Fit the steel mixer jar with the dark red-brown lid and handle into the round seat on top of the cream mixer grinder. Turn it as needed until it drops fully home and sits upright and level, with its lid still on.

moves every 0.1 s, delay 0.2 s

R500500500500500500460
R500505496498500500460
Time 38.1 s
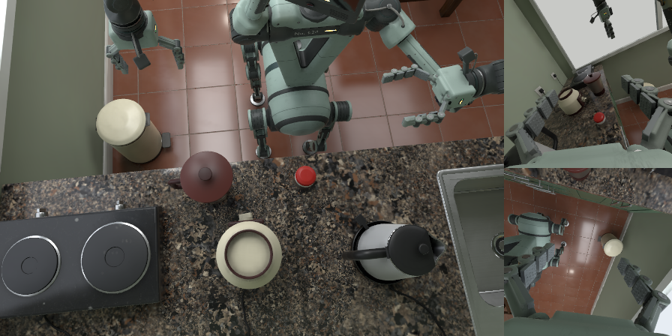C575 R447680363500600500400500490116e515648403 L584678341402507481483525595116e666751380

R500514490495500499460
R500523484490500499500
R499529479486500499460
R499530478484500499460e513504498
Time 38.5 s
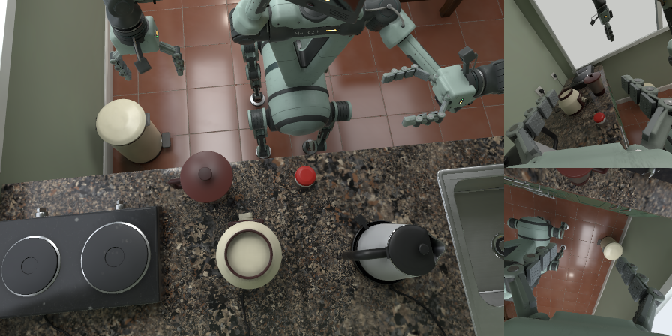C575 R447686359501600492400500490098e517649404 L584678340402507481483525595116e666751380

R500529479483501499460e515507491
R500527480483501499466e515509487
R499525481483500499500e511508488
R499525482483500499500e508506490
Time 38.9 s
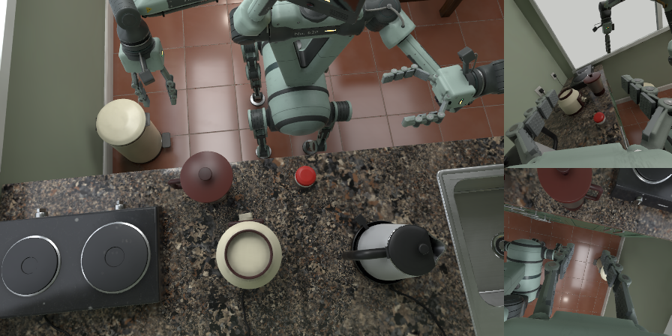C575 R446699349503594467400500491040e523652400 L584678341402507481483525595116e666751380

R499525482483500499500e505505491
R499525482483500499500e501502496
R500525481483501498500e496499501
R500526480483500498500e490496503
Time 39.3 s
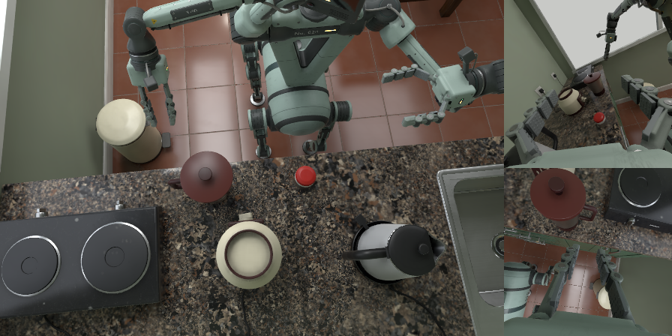C575 R446710341505582443400499491036e525653397 L584678340402507481483525595116e666751380

R500528479484500499500e485495501
R500529478484500499500
R501530477485500499500
R501526480490500499500
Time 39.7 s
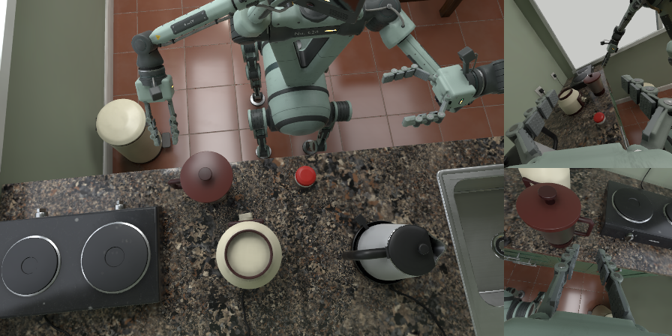C575 R446723331506565424400500492036e519652397 L584678341402507481483525595116e666751380

R501519485496500499500
R501510492
R501503497
hold
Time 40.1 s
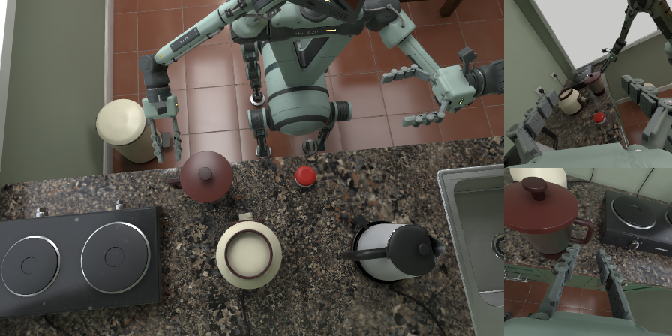C575 R446732325507558419400500492036e513652393 L584678340402507481483525595116e666751380

hold
R500501499
R501502493
R501504484
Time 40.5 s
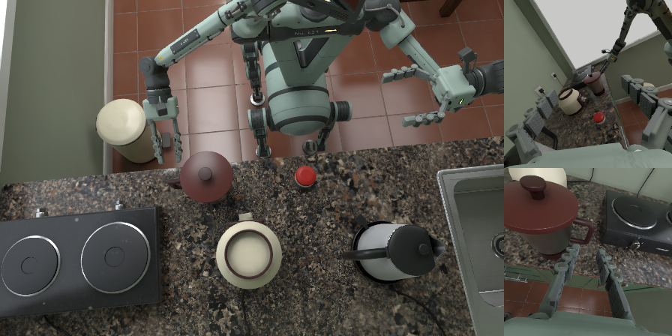C575 R446732324507558419400500492036e513652392 L584678341402507481483525595116e666751380

R502507474
R502510467e497509484
R503510466e497509484
R502508470e498509485
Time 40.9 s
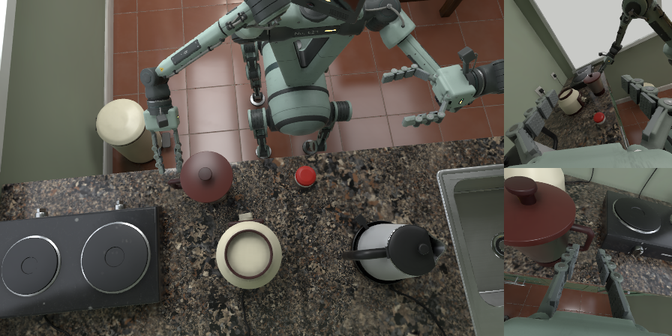C575 R447735314507558419400500492036e512655387 L584678341402507481483525595116e666751380

R502506479
R501504487
R501502494
hold
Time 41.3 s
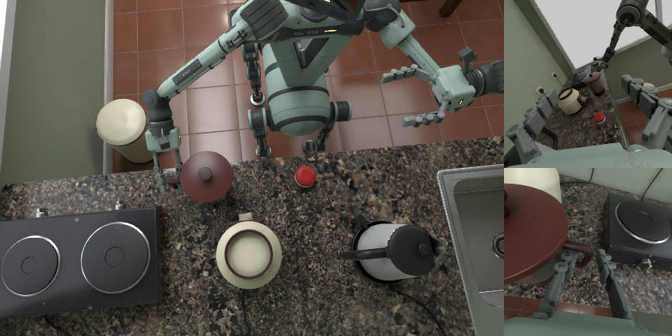C575 R448738304507558419400500492036e511659381 L584678340402507481483525595116e666751380

hold
R500499500499500500464
hold
R500500500500500500500
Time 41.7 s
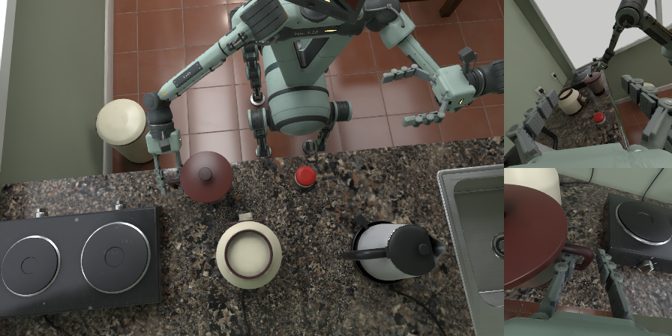C575 R448738303507558418400500492036e511659381 L584678341402507481483525595116e666751380

hold
hold
hold
hold
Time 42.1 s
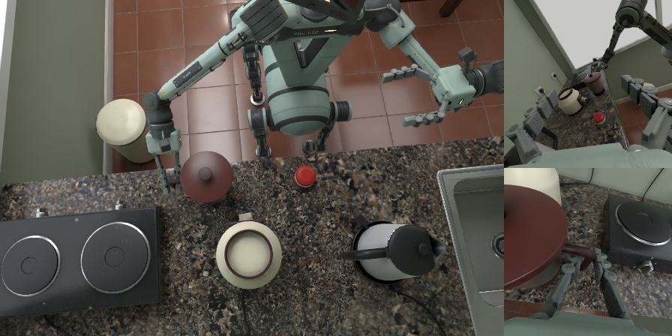C575 R448738303507558419400500492016e511659381 L584678341402507481483525595116e666751380

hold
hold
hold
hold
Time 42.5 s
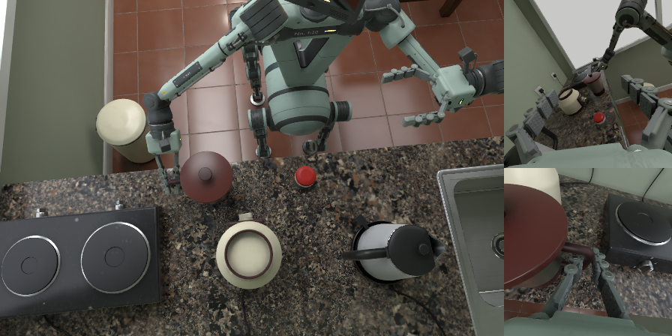C575 R448738303507558419400500492014e511659381 L584678341402507481483525595116e666751380

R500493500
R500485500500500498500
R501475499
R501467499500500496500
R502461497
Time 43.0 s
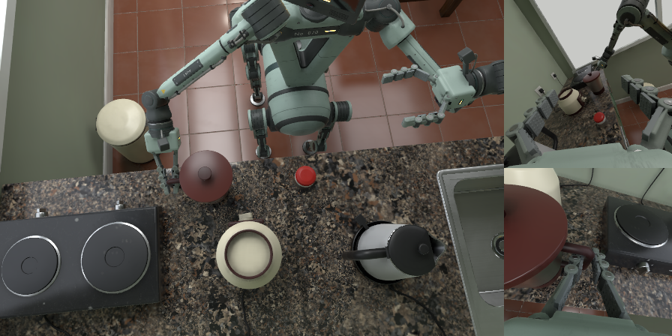C575 R448732303508558419400501491018e513658383 L584678340402507481483525595116e666751380

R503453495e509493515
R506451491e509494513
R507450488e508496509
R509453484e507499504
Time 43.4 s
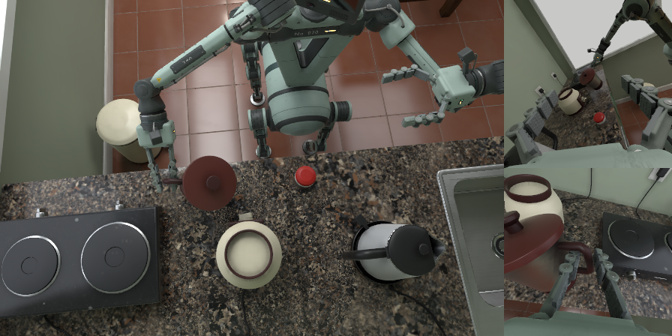C575 R449713300508558419400502491025e517655389 L584678341402507481483525595116e666751380

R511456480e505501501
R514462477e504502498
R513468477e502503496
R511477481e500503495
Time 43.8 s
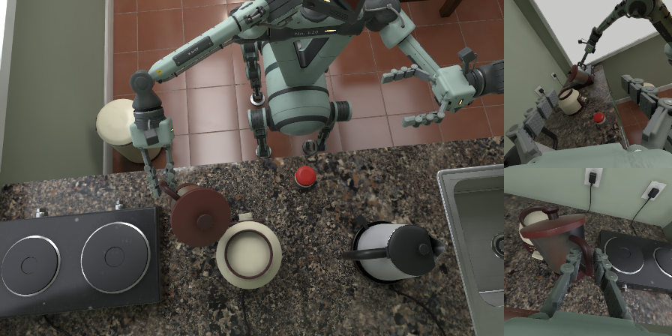C575 R454694292508558419400503491020e520656389 L584678340402507481483525595116e666751380

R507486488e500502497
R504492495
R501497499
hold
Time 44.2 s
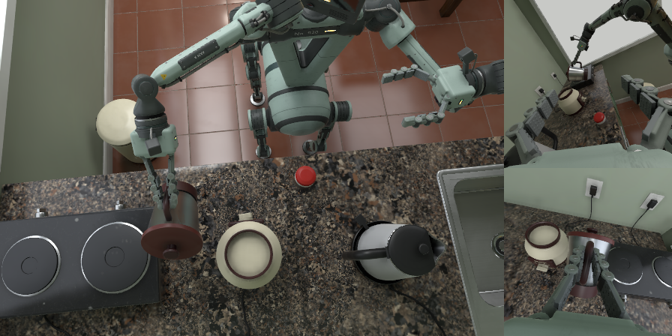C575 R458687286509558419400503492014e520657387 L584678340402507481483525595116e666751380

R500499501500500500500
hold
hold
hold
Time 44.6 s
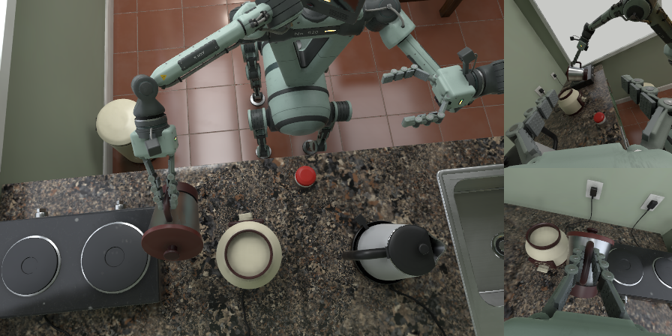C575 R458687285509558419400504491014e520657387 L584678340402507481483525595116e666751380

hold
R502499505500498500500
R504499510500495500500
R505498514499491500500
R507499517499488500500
R509500520500485500500
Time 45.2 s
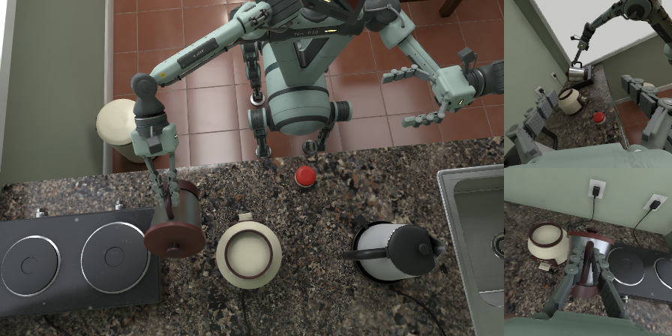C575 R459688288513558420401504486014e518655389 L584678340402507481483525595116e666751380

R511499520500483500500
R512500519500482500500
R513501517500482500500e489499498
R514502515500482501500e490501494
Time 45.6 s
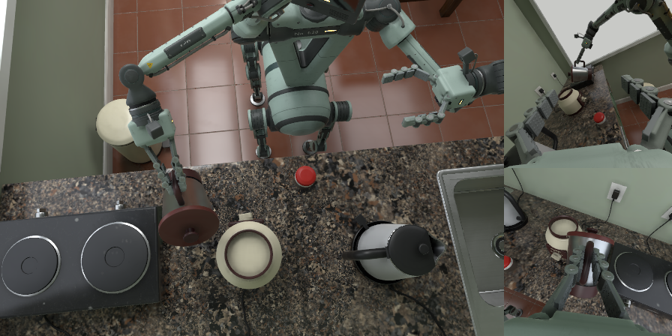C575 R463688296532558425407504463014e511652393 L584678340402507481483525595116e666751380

R515503513500482500500
R515503513499481500500
R514503512499482500500
R515504511500482500500
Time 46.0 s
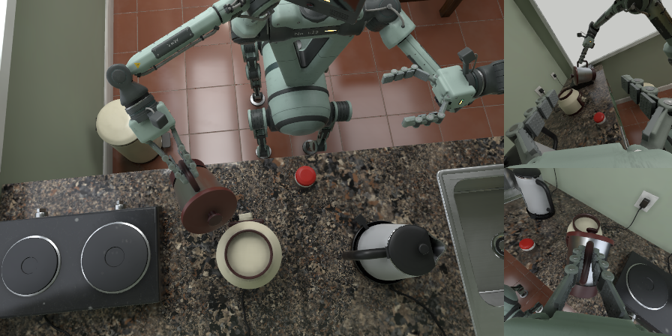C575 R469689303552558437421504439014e506652392 L584678340402507481483525595116e666751380

R516504510500482500500
R516505510500482500500
R517506509499482500500
R517507507499482500500
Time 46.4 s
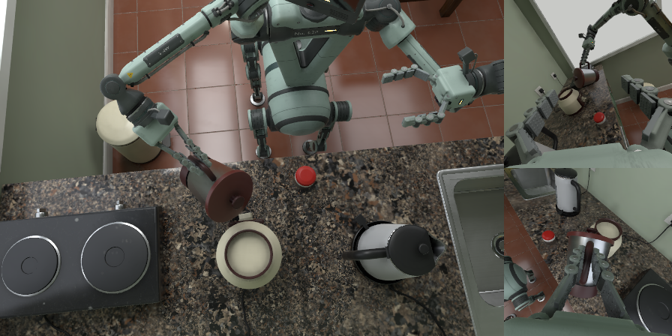C575 R476692308567558454441504419014e500653390 L584678340402507481483525595116e666751380

R517508507500482500500
R518510505500482500500
R519513504500483499500
R520517501500485499500e497507489
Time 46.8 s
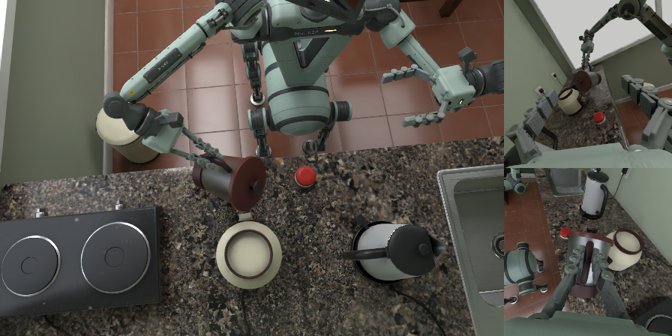C575 R484696311577559475467503406014e498655385 L584678340402507481483525595116e666751380

R519521497500488500500
R515523494500493500500
R511522492
R505517493
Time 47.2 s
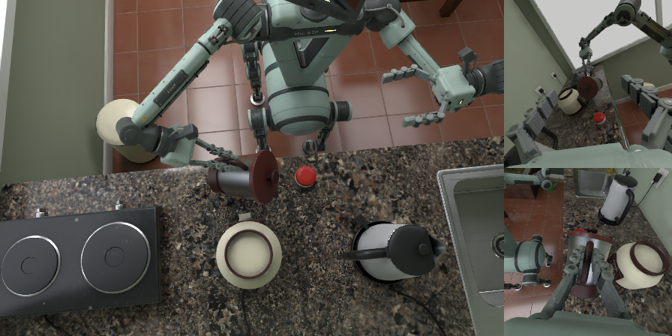C575 R493704310581558492487504401014e498659379 L584678340402507481483525595116e666751380

R502511494
R500505497
hold
hold
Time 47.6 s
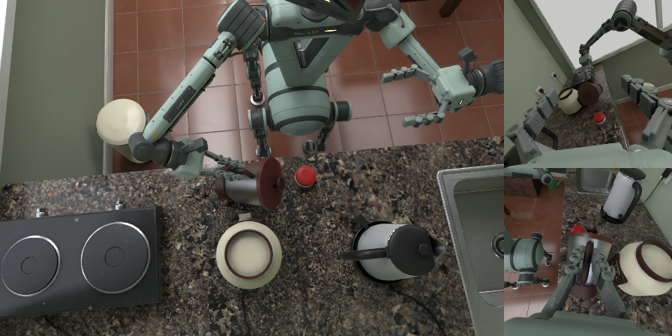C575 R495712307581558492488504401014e499661376 L584678340402507481483525595116e666751380

hold
hold
R500503500
R499507501
R494508501
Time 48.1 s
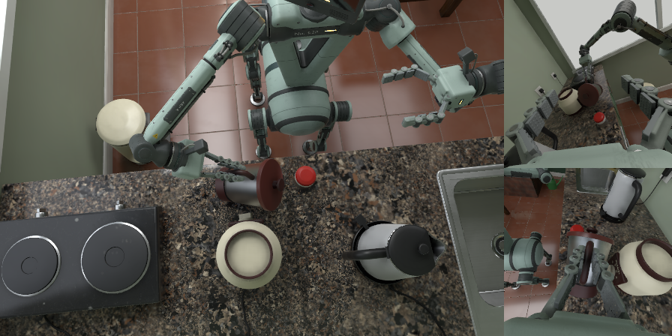C575 R495712307581558492488504401014e499661376 L584678340402507481483525595116e666751380

R487506502
R481503503
R478501503
R477502504
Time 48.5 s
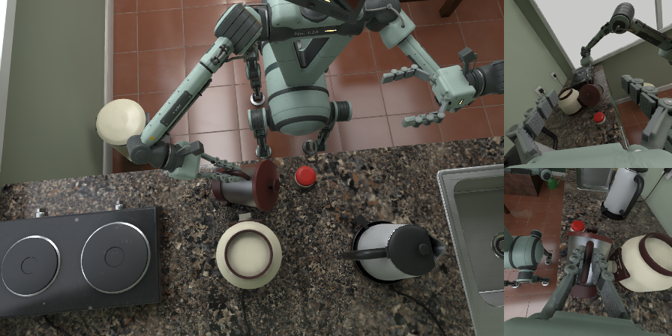C575 R490715308581558492488504401014e496662375 L584678340402507481483525595116e666751380

R478505504
R478507503e484504499
R477510502e483505498
R476515502
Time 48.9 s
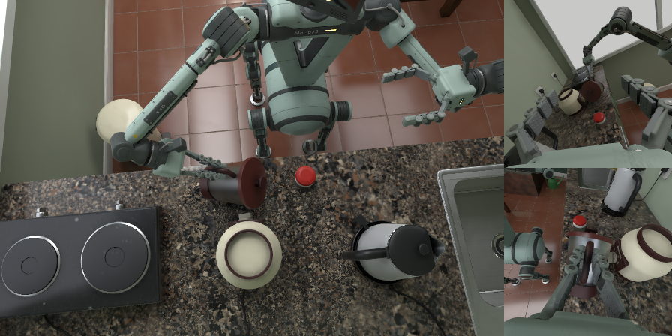C575 R481715310582557492488503401014e488664374 L584677341402507481483525595116e666751380

R477519501
R478522500
R479526500
R481528499
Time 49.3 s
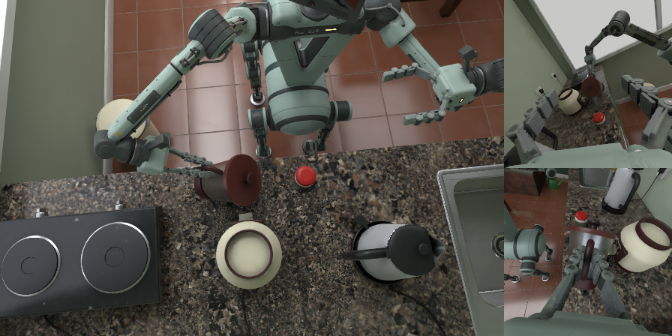C575 R470717311582556492489502401014e480666373 L584677341402507481483525595116e666751380

R483529499
R485529499
R486526499
R486522501
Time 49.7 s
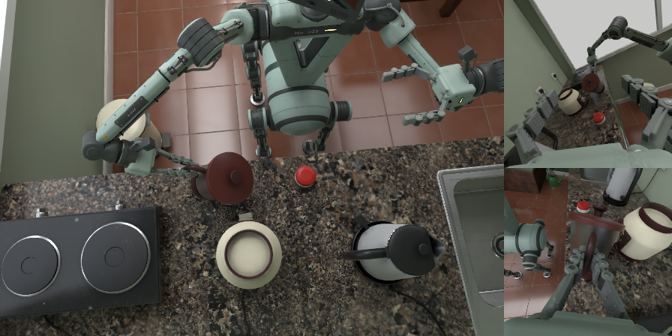C575 R462725312582556492488503401013e474671371 L584678341402507481483525595116e666751380

R486519502
R486520502
R489519500
R491515501
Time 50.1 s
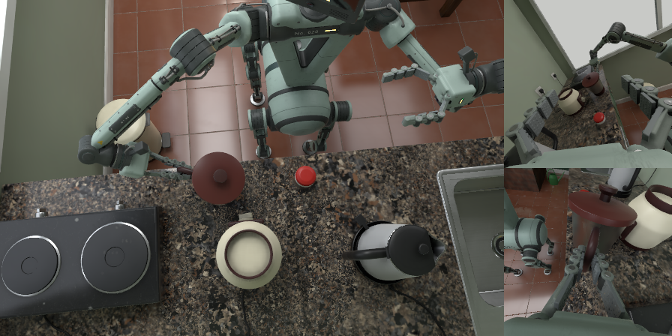C575 R455733313582557492488503401013e470676368 L584677341402507481483525595116e666751380

R495512501500500501523
R498507500
R500503500
hold
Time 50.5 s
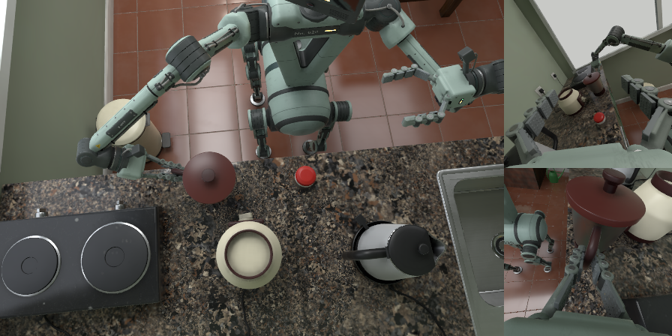C575 R452738313582557492488503401014e467678367 L584677341402507481483525595116e666751380

R500500500
hold
hold
hold
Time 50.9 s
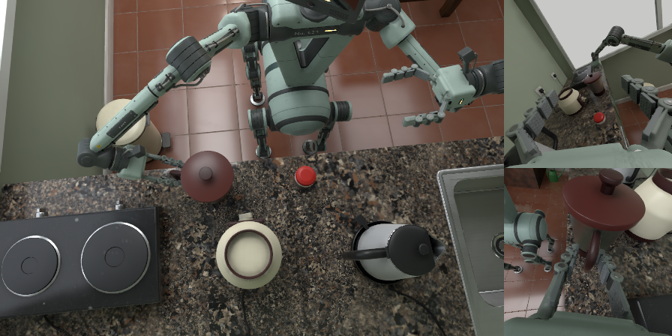C575 R452739313581558492488503401036e468678367 L584678341402507481483525595116e666751380

R496499500500502500500
R493498500500505500500
R492497501500509501500e498491509
R493497501500513501500
R494497502499516500500
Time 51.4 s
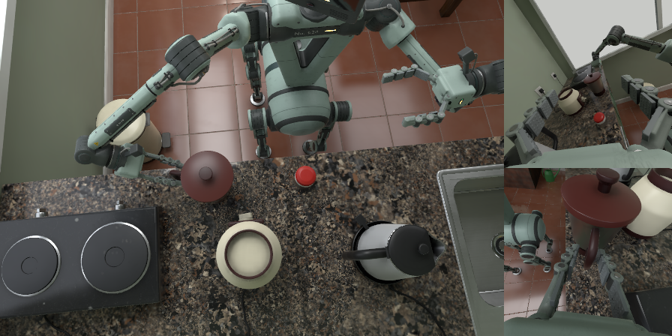C575 R450738313580558486480503402036e467676369 L584678340402507481483525595116e666751380

R494498502499518500500
R495498502500518501500
R497498502500518501500
R498498503500518501500
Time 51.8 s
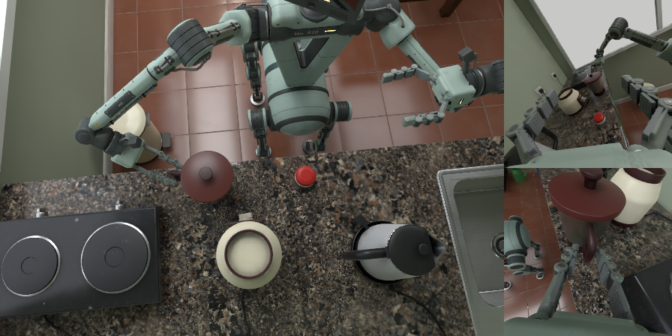C575 R447737314573558465455502411036e471669374 L584678341402507481483525595116e666751380

R498499503500518500500
R499499502500518500500
R500499502500518501500
R501499502500518501500
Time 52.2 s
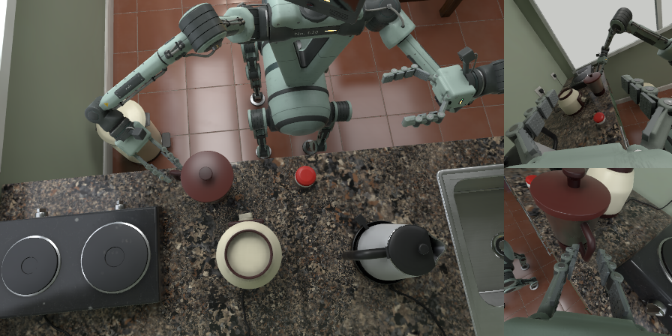C575 R446736315560558445432502427036e480663378 L584678341402507481483525595116e666751380

R501500502500518500500
R501500501500519500500e526490508
R502500500500519500500
R503500500500518501500
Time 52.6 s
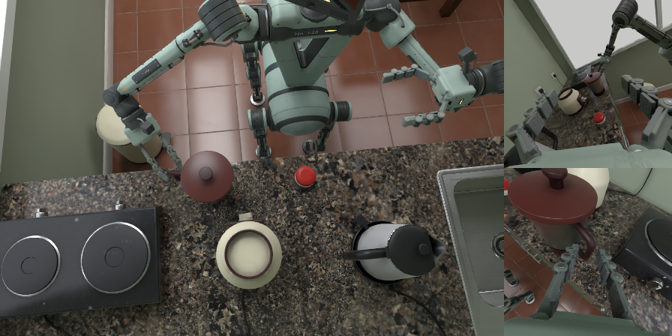C575 R447736316541558430413501450036e492658382 L584678340402507481483525595116e666751380

R502500499500518501500
R502500499500518500500
R502500498500518500500
R502501496500518500500
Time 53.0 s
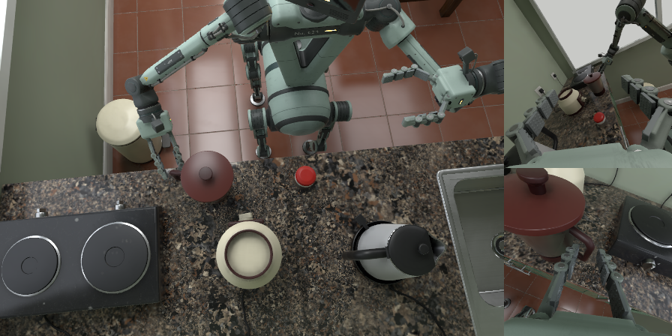C575 R448736316519558421403501477036e506656384 L584678341402507481483525595116e666751380

R502501496500517501500
R501501496500515501500
R501502495500512500500
R500503491500507500500
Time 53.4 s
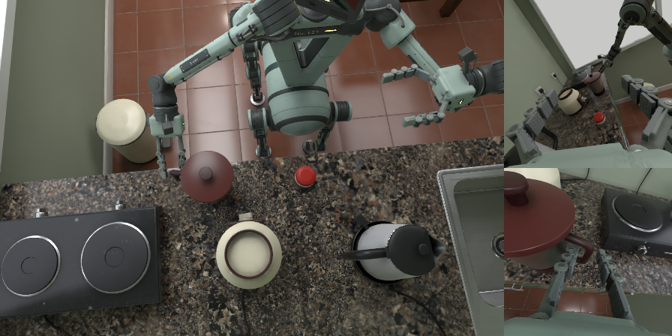C575 R448736314498558419400500503036e521659384 L584678341402507481483525595116e666751380

R499503490500503500500e502503497
R499502493
hold
hold
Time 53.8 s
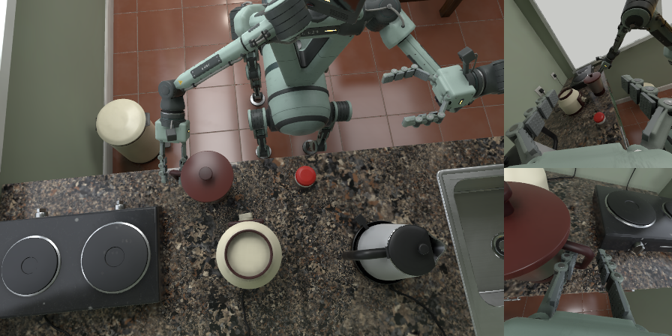C575 R448737311492558419400500510036e524661383 L584678341402507481483525595116e666751380

R500500500500500500464
hold
hold
hold
hold
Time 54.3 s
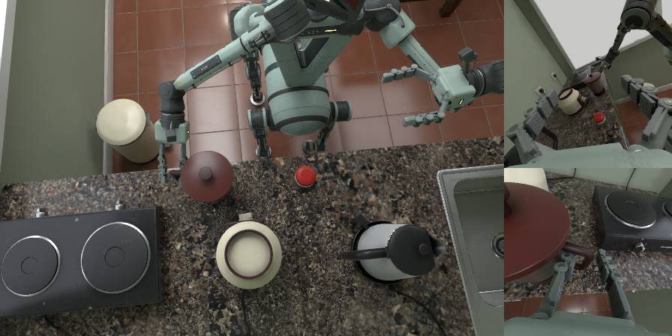C575 R448737311492558419400500510032e524661383 L584678341402507481483525595116e666751380

hold
hold
hold
hold
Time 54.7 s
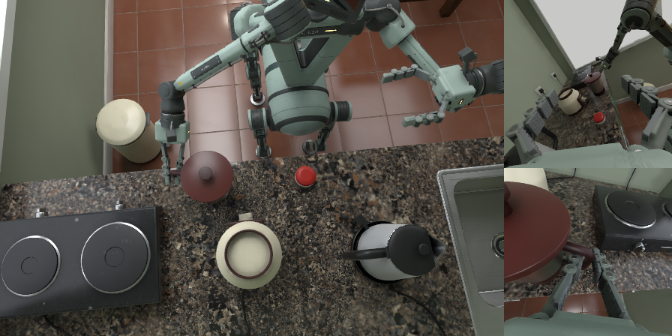C575 R448738311492558419400499510015e524661383 L584678340402507481483525595116e666751380

hold
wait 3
R500498500
hold
hold
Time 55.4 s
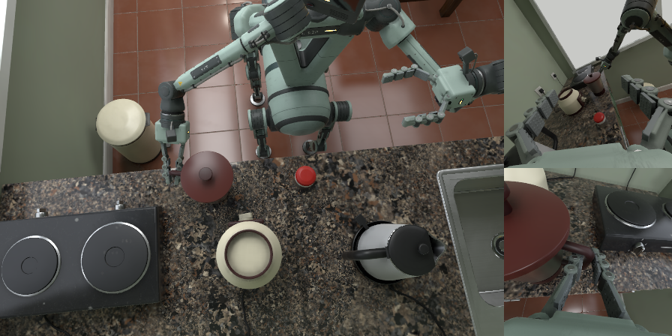C575 R448738310492558419400499510014e524661383 L584678340402507481483525595116e666751380

R500499501500500499500
R500498501
R500493501500500498500
R501485500
R501475499499499496500
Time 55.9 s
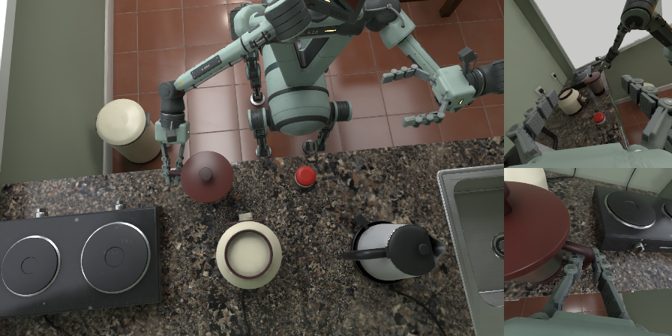C575 R448737311492559419400499510014e525661383 L584678340402507481483525595116e666751380

R501465497499498495500
R502457493499495497500
R504452488499494498500e494491513
R505451484499493498500e492492510
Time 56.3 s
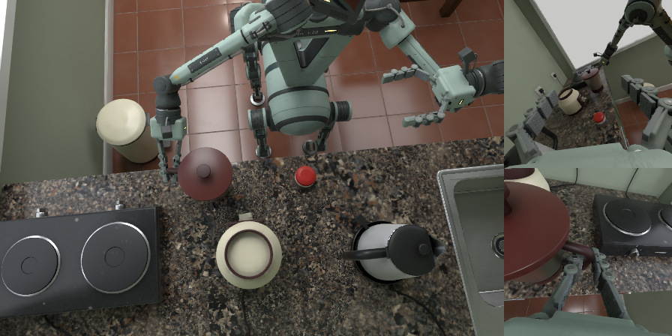C575 R448725309496559419400503507014e525658388 L584678340402507481483525595116e666751380

R507452480499492499500e490494505
R509455476499492499500e489496501
R512457473499492499500e488498497
R513462472499493499500e489500494
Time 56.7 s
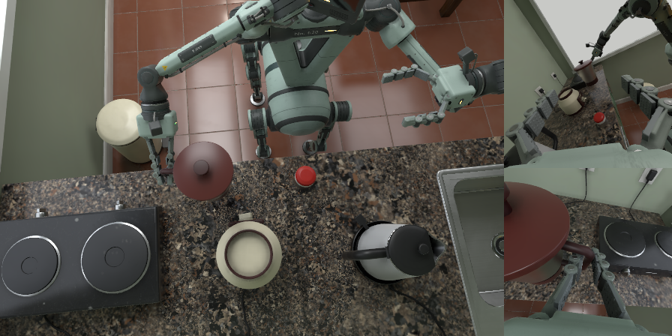C575 R451704301506559420400503494014e521655391 L584678340402507481483525595116e666751380

R514468472498495498500e490501493
R511478478498496498500
R508486485
R504492493
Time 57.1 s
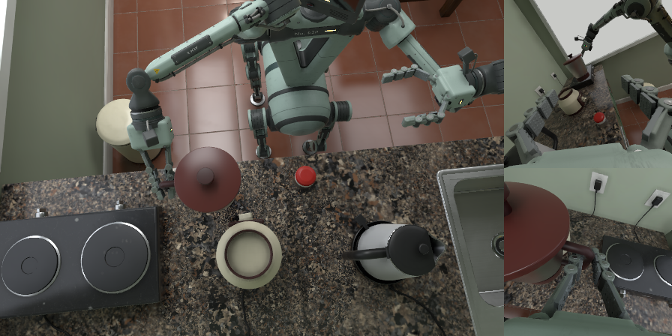C575 R457689289514559420401503485014e517656387 L584678340402507481483525595116e666751380

R502496499500500499500
hold
R500499501500500498500
R500499499
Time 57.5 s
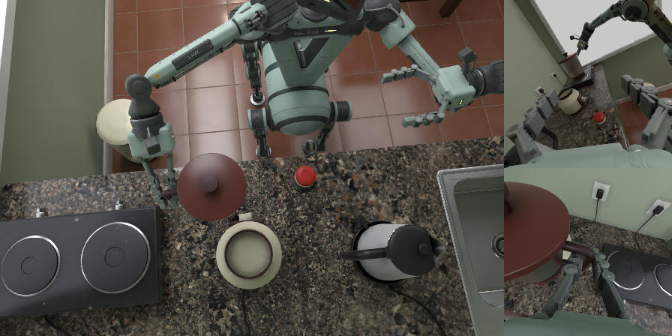C575 R458686286515558420401502484014e517656387 L584678340402507481483525595116e666751380

R504498493
R510496485500500500500
R516496474
R520496466499500500500
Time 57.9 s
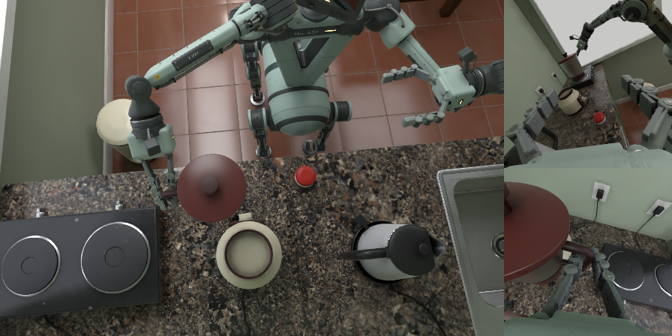C575 R460686284515558420401502484014e517658385 L584678341402507481483525595116e666751380

R521498463
R522499463499500499500
R521502464499500499500
R519507465e497513484
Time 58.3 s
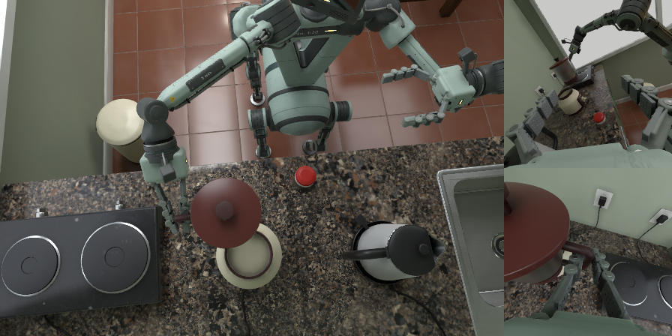C575 R468685268513558420401500484014e519663377 L584678340402507481483525595116e666751380

R514513473e498511488
R510518482e500509492
R505517492
R501514498
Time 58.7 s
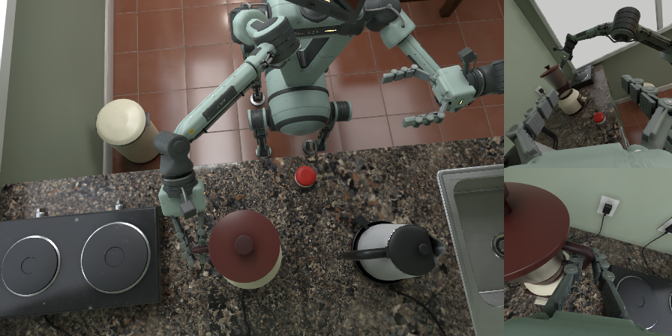C575 R476691254513558419401500484014e519669371 L584678340402507481483525595116e666751380

R500511501
R500510502
R500508502
R500507501
